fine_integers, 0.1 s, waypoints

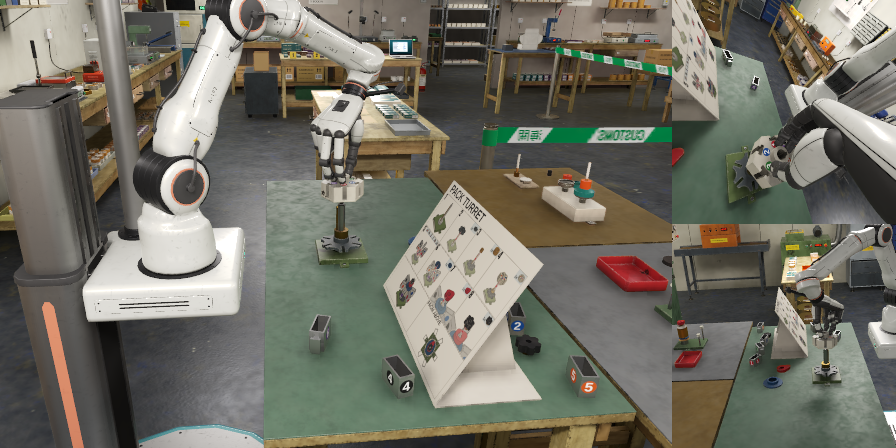R 436 254 1085, 1 1 -100, -64 -77 -1, 26, tips 22 43 177, 34 89 178, 9 90 178, -15 61 79, -31 60 72. Base. Camera 269 -1055 1489, 11 92 -38, 99 -11 1
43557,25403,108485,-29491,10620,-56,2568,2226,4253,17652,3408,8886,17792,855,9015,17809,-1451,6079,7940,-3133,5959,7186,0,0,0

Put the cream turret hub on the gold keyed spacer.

43512,25317,108691,-29489,10619,-59,1193,2477,7131,16641,3149,7308,17325,864,7645,17250,-1402,6046,7913,-3047,5912,7252,31,-10,1
